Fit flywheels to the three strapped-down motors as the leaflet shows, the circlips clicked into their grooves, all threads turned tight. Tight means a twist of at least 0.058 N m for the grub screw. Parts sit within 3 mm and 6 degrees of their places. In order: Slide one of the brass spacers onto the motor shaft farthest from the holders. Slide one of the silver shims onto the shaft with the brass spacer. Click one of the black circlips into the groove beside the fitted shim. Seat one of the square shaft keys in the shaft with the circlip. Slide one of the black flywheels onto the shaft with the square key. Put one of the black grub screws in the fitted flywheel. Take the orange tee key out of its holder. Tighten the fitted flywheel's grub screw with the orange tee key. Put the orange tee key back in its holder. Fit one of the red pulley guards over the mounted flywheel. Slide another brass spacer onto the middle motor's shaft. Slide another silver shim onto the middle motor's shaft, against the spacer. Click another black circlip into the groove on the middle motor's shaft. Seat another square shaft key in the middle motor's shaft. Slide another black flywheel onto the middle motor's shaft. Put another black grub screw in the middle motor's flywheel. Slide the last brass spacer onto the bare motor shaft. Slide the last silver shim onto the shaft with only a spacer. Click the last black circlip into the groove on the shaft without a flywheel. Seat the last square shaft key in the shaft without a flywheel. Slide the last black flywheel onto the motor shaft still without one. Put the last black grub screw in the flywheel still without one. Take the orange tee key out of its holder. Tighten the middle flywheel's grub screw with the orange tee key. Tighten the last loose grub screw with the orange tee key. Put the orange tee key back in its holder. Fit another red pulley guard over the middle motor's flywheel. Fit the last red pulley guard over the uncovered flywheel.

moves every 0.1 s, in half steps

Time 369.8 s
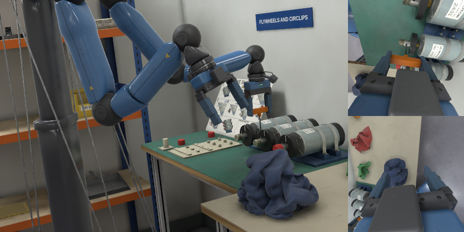C511 R532561556541590483423524440094e447554590 L575594711499600500594501535075e496542707

L498502500500562500500
L498502500500564500500
L498502500500564500500
L498502500502562500500
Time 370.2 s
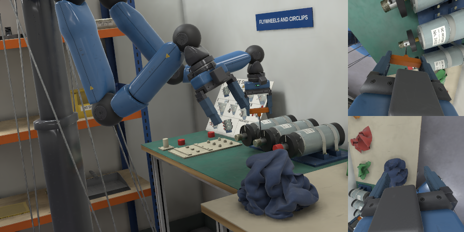C511 R532561556541590483423524440094e447554590 L575594711500600500599500486075e496542706

L498502500502562500500
L498502502500562500500
L498502502500562500500
L498502502500562500500
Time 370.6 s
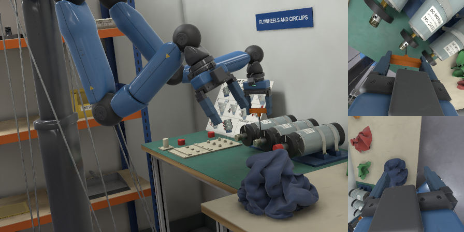C511 R532561556541590484423524440094e447554590 L575594711501600500581499442075e495543706

L500502502502562502500
L500502502502562502500
L498502502502562500500
L498502502500562500500
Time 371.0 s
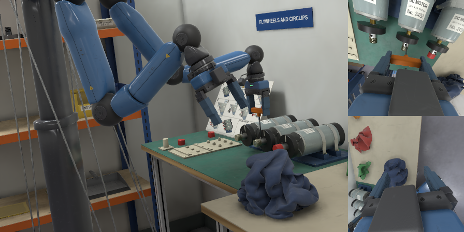C511 R532561556541590484423524440094e447554590 L575594711501600500545500411075e495543706

L500502502500562500500
L500502502502562500500
L500502502502562500500
L500502502500562498500
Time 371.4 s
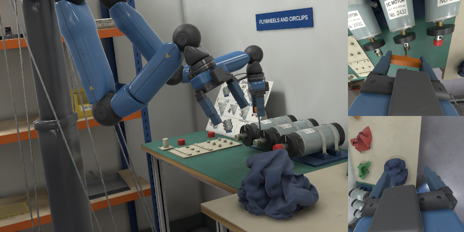C511 R532561556541590483423524440094e447554590 L575594712501600500498500400075e495543707

L502502502500564498500
L502502502502562500500
L502502502502562500500
L502502502500562498500
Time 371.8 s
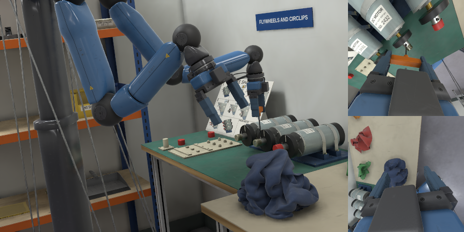C511 R532561556541590483423524440094e447554590 L575594712501600499451500413075e495543707

L502502502500562498500
L502502502502562498500
L502502502502562498500
L502502502502564498500
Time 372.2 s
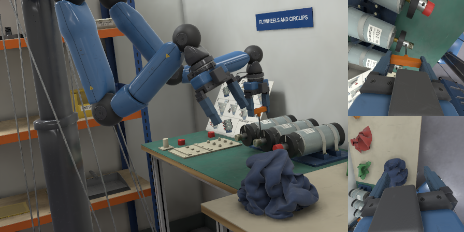C511 R532561556541590483423524440094e447554590 L575594712501600499416501446075e495543707

L502500500500562500500
L502500500500562500500
L502500500500562498500
L502500500500562498500
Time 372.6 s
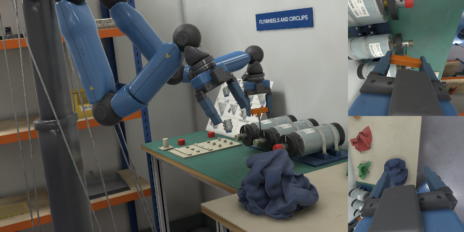C511 R532561556541590483423524440094e447554590 L575594712500600498400500491075e496543707

L502500500500562498500
L502500500500562498500
L502500498500562498500
L502500498500564498500
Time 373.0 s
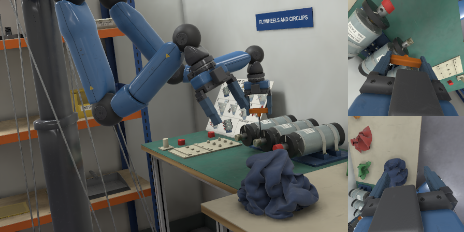C511 R532561556541590483423524440094e447554590 L575594712500600498408500539075e496542707

L502500498500564498500
L502500498498562498500
L502500498498562498500
L502500498498562496500
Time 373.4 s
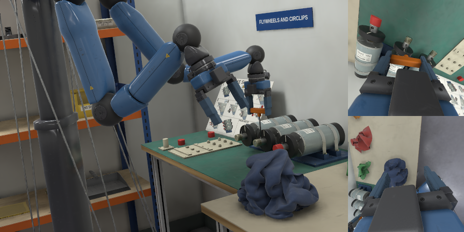C511 R532561556541590483423524440094e447554590 L575594712499600499437501577075e497542707

L502500498498558496500
L502500498498536498500
hold
hold
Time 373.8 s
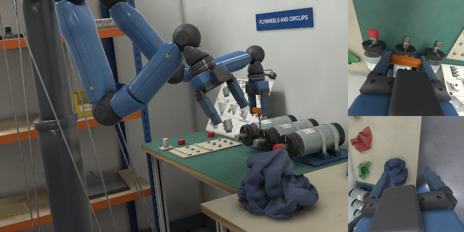C511 R532561556541590483423524440094e447554590 L575594712499600499461501592075e497542707

L502498498500482498500
L502494498500468498500
L502492500498476498500
L500492500
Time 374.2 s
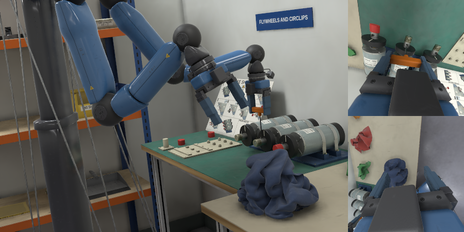C511 R532561556541590483423524440094e447554590 L576593712500600498448502585075e496542707

L498494500
L498494500
hold
L500498500
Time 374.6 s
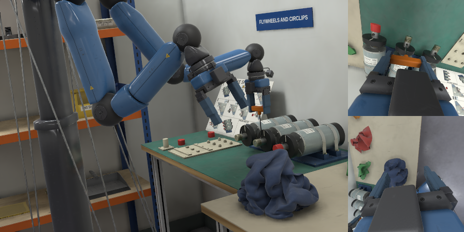C511 R532561556541590483423524440094e447554590 L576592712500600498447502585075e496542707

hold
hold
L500500502500452500500
L500500502500404500500
L498500502500388500500
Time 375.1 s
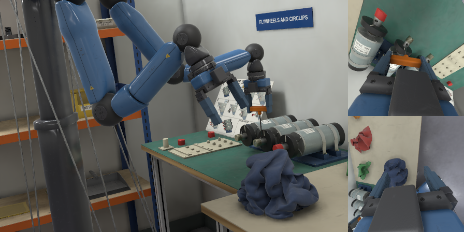C511 R532561556541590483423524440094e447554590 L576592712501600498414502551075e496542707

L498500500500388502500
L498500500498390502500
L498498500498388500500
L498500500500388500500
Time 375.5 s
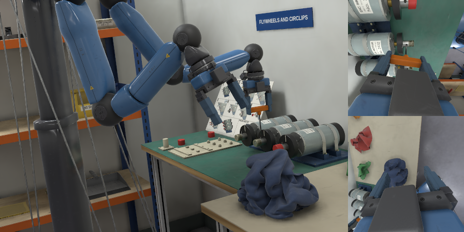C511 R532561556541590483423524440094e447554590 L575592712502600499405501468075e495543707

L498500500500388502500
L498498500498388502500
L498498500498388500500
L498500500500388502500
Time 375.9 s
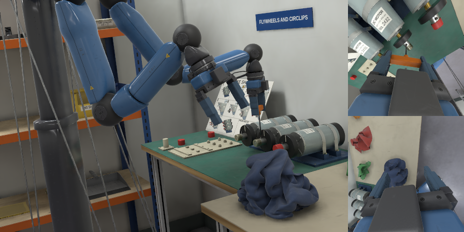C511 R532561556541590483423524440094e447554590 L575593712502600499463500407075e495543707

L500500498500388502500
L500498498500388500500
L500498498500388500500
L500498498498388500500
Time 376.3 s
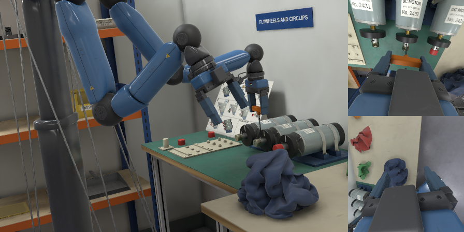C511 R532561556541590483423524440094e447554590 L575592711501600501547500412075e495543706

L500498498498388500500
L500500500498390502500
L500500500500388502500
L500498500500388500500
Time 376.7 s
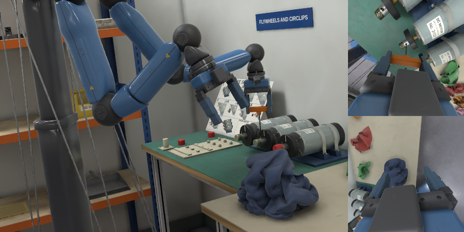C511 R532561556541590483423524440094e447554590 L575592711500600500598501479075e496542706

L500500498500388500500
L500500500500388500500
L502498500500388500500
L502498500498388500500
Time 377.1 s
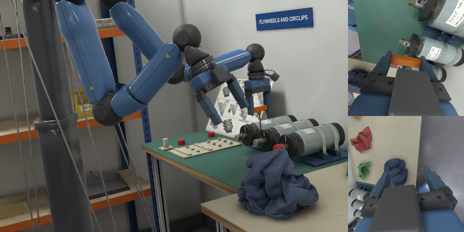C511 R532561556541590483423524440094e447554590 L576592711499600500580501561075e496542706

L500500500498396500500
L500504500500436500500
L500508500500478500500
L500506500
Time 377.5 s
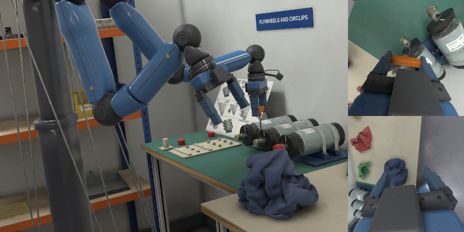C511 R532561556541590483423524440094e447554590 L576594711500600499550501587075e496542707

hold
hold
L498500500500526500500
L498502500500554500500
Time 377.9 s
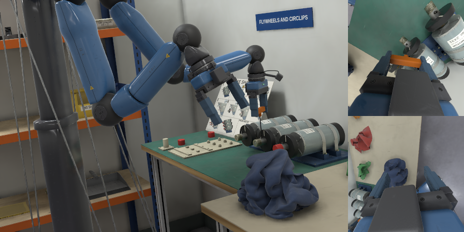C511 R532561556541590483423524440094e447554590 L576594711500600499562501579075e496542707

L498502500500562500500
L498502498500562500500
L498502498502562500500
L498502500500564500500
